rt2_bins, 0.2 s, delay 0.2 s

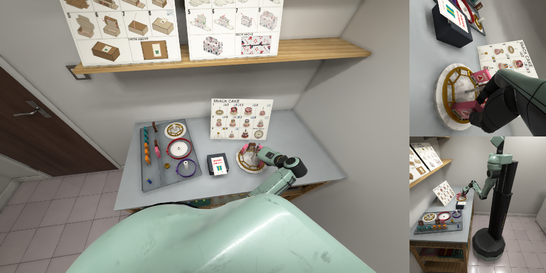R 134 -594 888, 0 -44 -90, 100 -2 1, 4, tips 19 39 149, 21 72 150, 8 53 77, -14 51 68. Base. Head -43 52. Camera 85 -51 1641, 45 -42 -79, -68 -73 0

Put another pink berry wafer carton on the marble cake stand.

0 128 128 128 128 128 128 230 128 125 128 127 132 128 128 128 129 128 127 129 128 128 128 128 128
